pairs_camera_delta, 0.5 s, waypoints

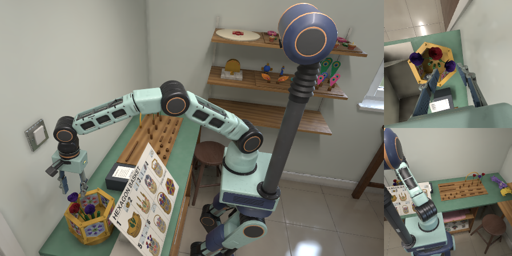R -445 233 943, -18 81 55, -98 -18 -4, 56. Base. Camera 970, 6 -83 -55

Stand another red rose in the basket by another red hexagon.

position x=+0 y=+0 z=+1 rotation rx=-0.1 ry=+0.1 rz=-0.2 | base forward=+0 left=-48 turn_left=+0.1
